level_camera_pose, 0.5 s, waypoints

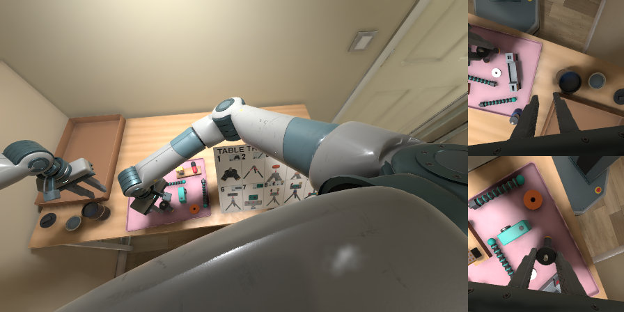R -287 766 197, 1 100 0, -44 0 -90, 41. L -502 662 218, 0 100 0, -83 0 -55, 32. Base. Camera 1611, 0 87 49, 100 0 0
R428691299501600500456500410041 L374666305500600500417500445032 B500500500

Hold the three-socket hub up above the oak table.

R429680300499600500455499410031 L374666305500600500417500445066
